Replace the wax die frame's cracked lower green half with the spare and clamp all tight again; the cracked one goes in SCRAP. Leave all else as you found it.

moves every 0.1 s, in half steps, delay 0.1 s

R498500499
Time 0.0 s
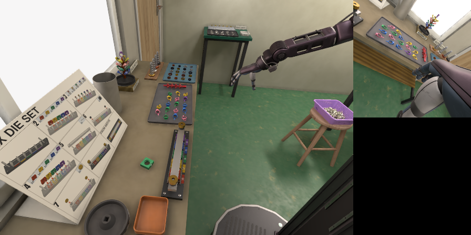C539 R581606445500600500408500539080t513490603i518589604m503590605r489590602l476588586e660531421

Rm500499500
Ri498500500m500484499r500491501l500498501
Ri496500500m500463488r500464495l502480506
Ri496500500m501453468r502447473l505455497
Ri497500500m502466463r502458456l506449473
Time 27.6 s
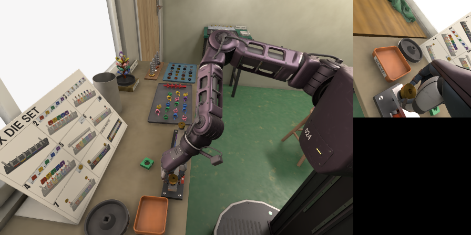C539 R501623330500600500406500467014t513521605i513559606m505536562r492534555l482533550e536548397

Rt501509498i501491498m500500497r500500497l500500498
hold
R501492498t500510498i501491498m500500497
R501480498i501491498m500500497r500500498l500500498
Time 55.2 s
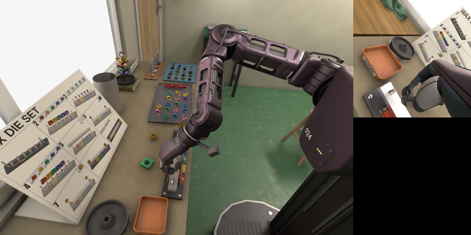C539 R499619336500600500404500473006t513526605i513554605m505537555r492533549l482533545e538545402

R463528609e534508563
R463530609e536522564
R463528609e536530560
R463530609t500512496r499501499l500501499e536536555
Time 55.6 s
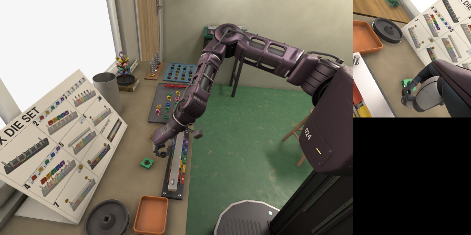C539 R491625359500600499404500473007t513526605i513554605m505538553r492534548l482534544e546549417

R461528608502500501500e534538547
R463528605e530538538
R467524593e524530528
R473520576r500501500e517522518
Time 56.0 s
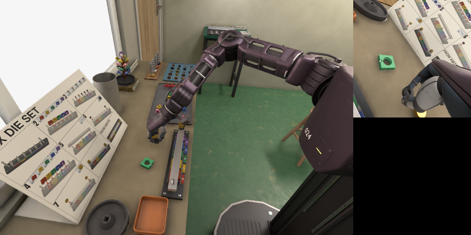C539 R483631381500600500404500473007t512526604i513554605m505538553r491535547l482535543e552556425

R483510550
R492506523
hold
hold
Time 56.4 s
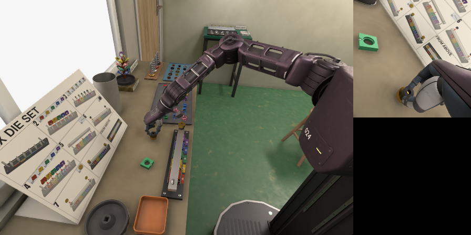C539 R480633390500600500404500473007t512526604i513554605m505538553r491536547l482535543e553557426

hold
R504506497
R506512497t501509498i501491498
Rt500503499i500497499
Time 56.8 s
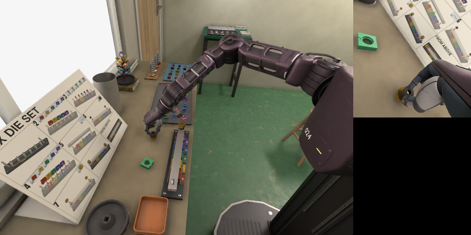C539 R480634390500600500404500473007t512526604i513554605m505538553r491536547l482535543e553558426

R504504497500498500500t500499500i500501500
Rt500497500i500503500
Rt500495500i500505500
Rt500492500i500507500m500499504r500500503l501498502
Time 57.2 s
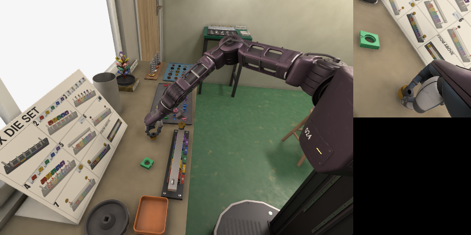C539 R480635390500600500404500472010t512524604i512556605m505538553r491536547l482535543e553558426

Rt500494500i500506500m500500505r500499503l500499502
Rm500500505r500498506l500499505
R505488498500510500500t500496500i500502500m500500505r500500503l500499503
R512468499500528500500t501497500m500499504r500500503l500500502
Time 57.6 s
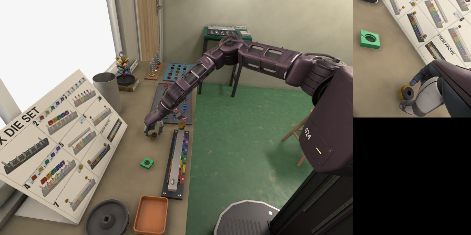C539 R480635390500600500404500472020t512518604i512563605m505537557r491534551l482534546e553558426

R527454501500546500500m500499503r500500502l500500501
R546450504500558500500m500500502r500499503l500500501
R562452508502564501500r500500502l500500501
R571454508502568501500r500500501l501500501
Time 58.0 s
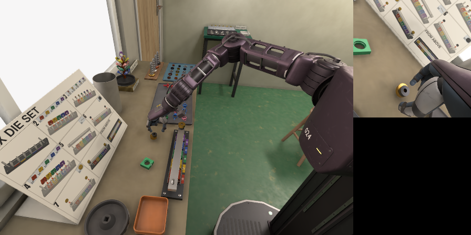C539 R485628390500600500400500498022t513515604i512564605m505536562r492534554l481533548e556557429

R573458507500568500500e519482515
R576458506500568500500e509468505
R571466506501566498500l500500501e494452490
R563478504501566498500e481442476
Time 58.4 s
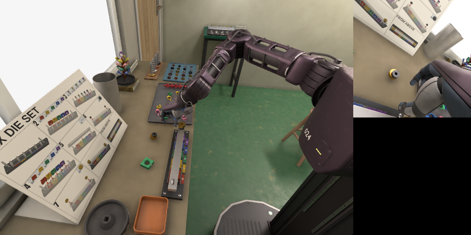C539 R500619392499600500412499547023t513515604i512564605m505537562r492534555l482533549e560551432

R548502503499564497500e467440460
R532522503501560498500e458452451
R517532502501546498500e458470451
R507534499501526498500e470486466
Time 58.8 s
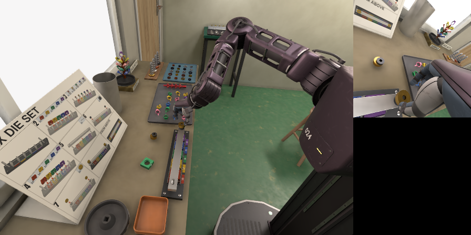C539 R508619393499600499435500576023t513515604i512564605m505537562r492534555l482533550e555543426

R503524499t500505500i500495500e483494480
Re491490486
Ri500494500
Rt500504500i500494500e497484492
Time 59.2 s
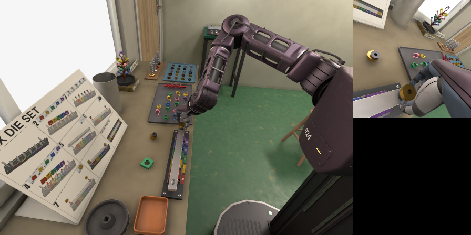C539 R509624394500600500444500583017t513518604i512560605m505537562r492534555l482533550e551540421

Rt500499500i500494500
Rt500501500i500498500
Rt501513497i502488496m500500499r500500499l501500499
Rt502525492i504476490m500500497r500500497l500500498
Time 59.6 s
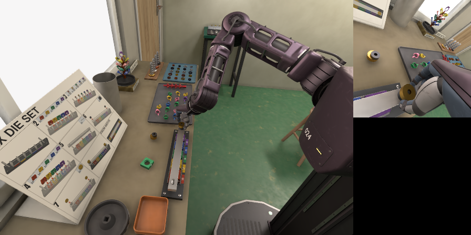C539 R509624394500600500444500583015t513519605i512557606m505537562r492534555l482533550e551539420

Rt503532487i506470485
R500498496500492500500i506471486m500500497l500500498
R500498496500456500500i506470486m500500497r500500498l501501498
R498498495500414500500t506529488r500500498e560522570
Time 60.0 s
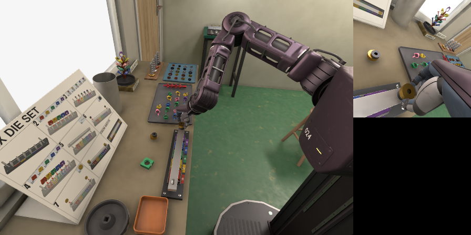C539 R509624394500600500441500581010t511522604i513555605m506537559r492534552l482533547e551539420

R500498496500386500500m500500497r500500498l501501498e593552599
R500498496499380502500e610570601
R500498496499380502500i506469485m500500498r500500498l500500498e602566577
R500498496499388502500m500500498r500500498e585548554
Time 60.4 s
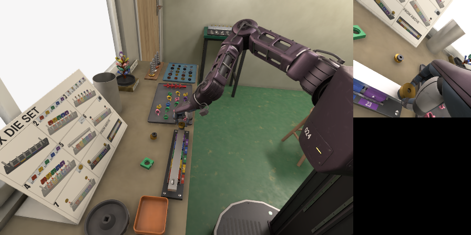C539 R509624394501600500401501512010t512523604i512555605m506537555r492534550l482535545e570550439

R500498496499422502500
R501498494499464502500m500501498r500501498l500501499
hold
hold
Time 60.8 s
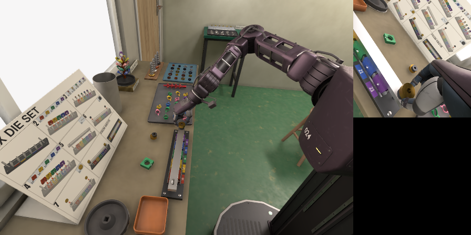C539 R509624394500600500402500478011t512523604i513555605m506538553r492535548l482535543e576552442

R501498498500500500500
hold
R502498496r500501499
hold
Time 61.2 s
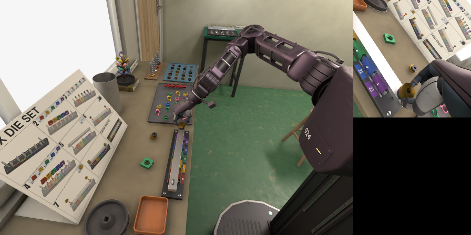C539 R509624394500600500402500478011t512523604i513555605m506538553r492535547l482535543e576552442

R501498498
hold
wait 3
R503498495t502515496i502484495
R505498491t500499500i500500501
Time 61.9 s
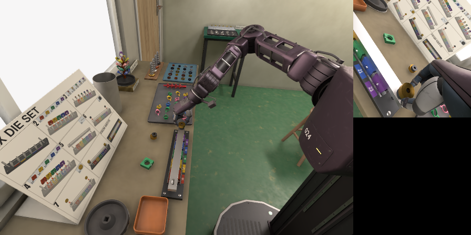C539 R508624394500600500402500478010t513523604i513554605m506538553r492536547l482535543e576552442

Rt500498500i500502500e504514502
R503500495500498500500t501496500i501503500
Rt501493500i500507499m500499502r500500501l500500501
R504498497t501493500i501507499m500499506r500499505l501498503
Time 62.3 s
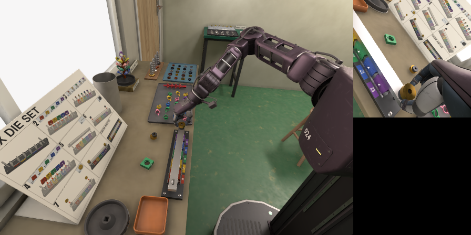C539 R509624393500600500403500477018t512518604i513560606m506538553r492536547l482535543e576554442

R512500495500502500500t500496500m500498506r500499504l500499503
R523502492t500499500i500501500m500499506l500498504
R530502486m500500504r500498503l500499503
R532500483
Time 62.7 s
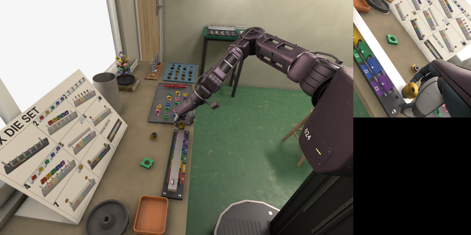C539 R512624392500600500402500478025t513514604i513568605m506536561r492534552l482533548e578555443

R532500487i500496500r500499503
R530500495i500493500m500500501l500500501
R525500509i500491500l500500501
R518500521i500490500r500501501
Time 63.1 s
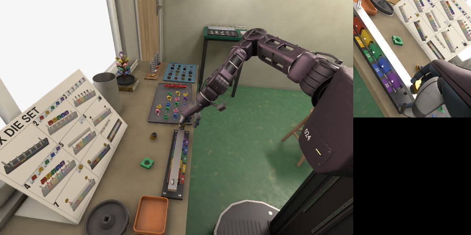C539 R517624391500600500403500478026t513514604i513569605m506536562r492533554l482533549e580556444

R510500532
R500500538i498494499
R488502536
R477504526i498503500e504508502
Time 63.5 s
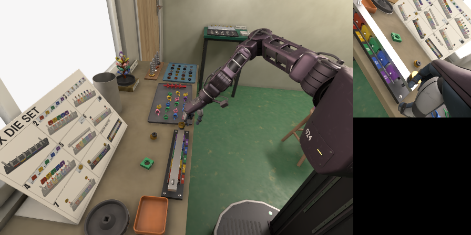C539 R519624396499600500403499477019t513514604i514556605m506536562r492534555l482533550e586556446

R473502513501502498500i498506500e488506496
R472502501i498508501
R475502487500502500500i498510501
R479502475i499511501
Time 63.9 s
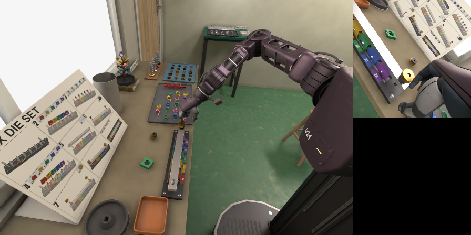C539 R514624399500600500402500478020t513514604i512558605m506536562r492534555l482533550e585557446

R491502466i499509500
R500500462i500505500
R512498464i501500500
R519498472i502496500
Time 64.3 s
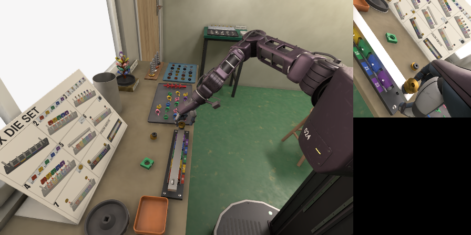C539 R513624392500600500402500479027t513514604i511572605m506536562r492534555l482533550e579557444

R525498484500500500500i502494500
R527500496i501492500
R524500510i500492500
R518500521i500492500
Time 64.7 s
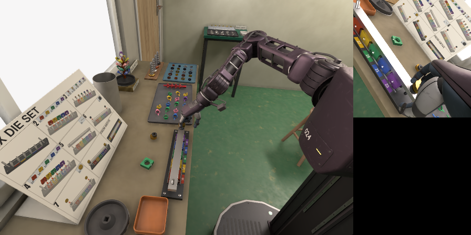C539 R517624391500600500402499479025t512514604i514569605m506536562r492534555l482533550e582558445

R509500530i499492500
R500500538i499492500
R487500538i498497500
R478504529501504498500i498503500
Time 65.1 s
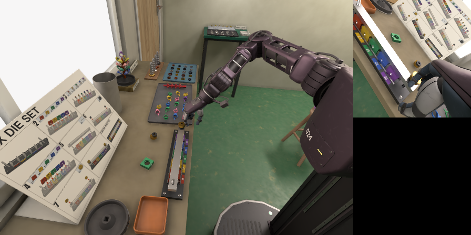C539 R519623396499600499402499478020t512514604i515557605m506536562r492534555l482533550e586558446

R472504515i497505500
R472504501i497508500
R475502487i497510501
R479502475i498510501
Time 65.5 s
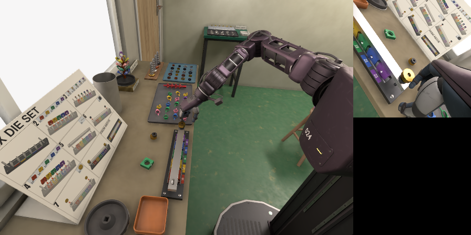C539 R514624398500600500402500480021t513514604i512559605m506536562r492534555l482533550e584558446

R488500467i499509500e468490488
R499500459500500500500e473494490
R511498463
R520498470i501496500
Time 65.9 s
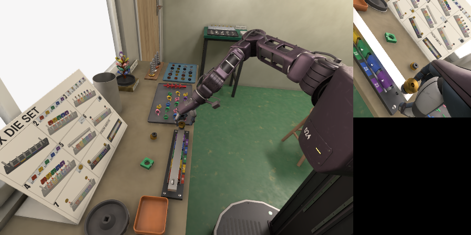C539 R512624393500600500402500481027t513514604i510572605m506536562r492534555l482533550e580556444

R525498484i502493500
R527498496i502491501
R525498509i502489500
R521500520i501488500
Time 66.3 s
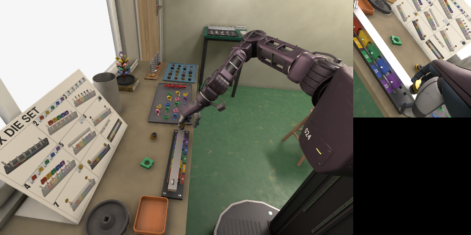C539 R516624390500600500402500480027t512514604i513571606m506536562r492534555l482533550e580557444

R511500531i499489499
R501502537i499492499
R488502536i498498500
R478504529501504498500i497503500
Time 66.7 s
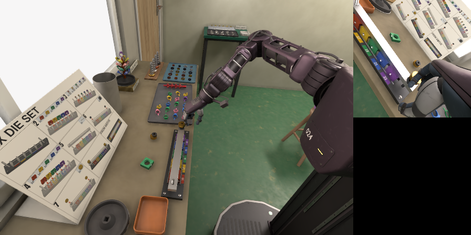C539 R519623396499600500402499480019t512514604i515556604m506536562r492534555l482533550e587558446

R471504516i497505501
R471504503i497508501
R475502487i498509501
R481502476i499510500
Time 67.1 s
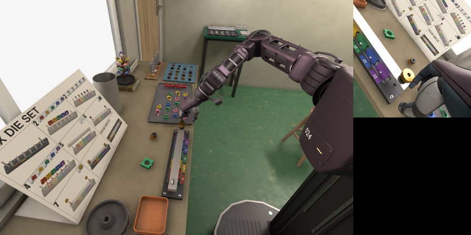C539 R514624398500600500402500481020t513514604i512559605m506536562r492534555l482533550e584557445

R488500467i499509500
R499498459i500506500
R510498460
R520498470500500500500i501496500
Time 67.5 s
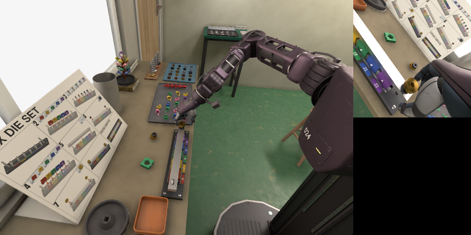C539 R513624392500600500402500481027t513514604i510572605m506536562r492534555l482533550e579557444

R525498484i502494500
R528498494i502491500
R526500507i502490500
R521500520i501488500
